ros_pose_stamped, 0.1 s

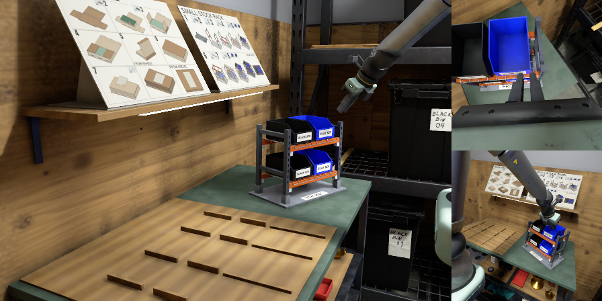R 449 -319 1154, 56 -27 -78, -43 -90 0, 10. Base. Camera 176 1080 1319, 45 -86 -22, -89 -46 0
pose: {position: {x: 0.4485, y: -0.3187, z: 1.1544}, orientation: {x: 0.921, y: -0.208, z: 0.322, w: 0.073}}
gripper: {position: 0.0102}
base: {forward: 0.0000, left: 0.0000, turn_left: 0.000}

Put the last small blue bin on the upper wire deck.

pose: {position: {x: 0.4115, y: -0.2913, z: 1.1729}, orientation: {x: 0.922, y: -0.208, z: 0.320, w: 0.071}}
